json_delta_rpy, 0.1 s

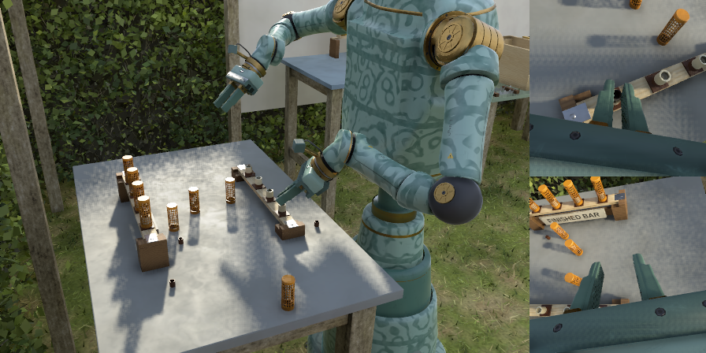R 429 -259 222, 74 18 -65, 22 -97 -2, 38. L 361 58 75, 62 -37 -69, -50 -87 1, 11. Base. Camera 740 1080 661, -28 -86 -44, -95 31 0

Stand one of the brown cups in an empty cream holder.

{"left": {"grip": 0.29}}
